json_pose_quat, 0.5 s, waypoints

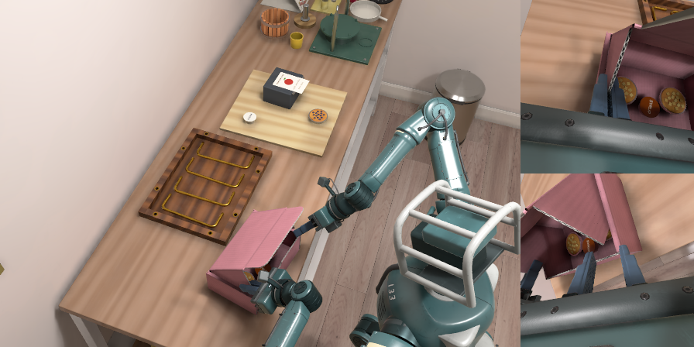R 423 -56 118, 56 38 -74, -7 -87 -50, 34. L 461 173 113, 83 2 -56, 2 -100 0, 3. Base. Camera 57 747 1436, 34 -54 -77, -85 -53 0
{"right": {"position": [0.423, -0.056, 0.118], "rotation": [0.236, -0.926, 0.106, -0.274], "gripper": 0.034}, "left": {"position": [0.461, 0.173, 0.113], "rotation": [0.003, -0.884, -0.011, -0.468], "gripper": 0.003}, "base": [0.000, 0.000, 0.000]}

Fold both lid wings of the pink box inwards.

{"right": {"position": [0.419, -0.065, 0.131], "rotation": [0.360, -0.908, 0.156, -0.147]}, "left": {"position": [0.461, 0.173, 0.112], "rotation": [0.002, -0.884, -0.012, -0.468], "gripper": 0.004}}
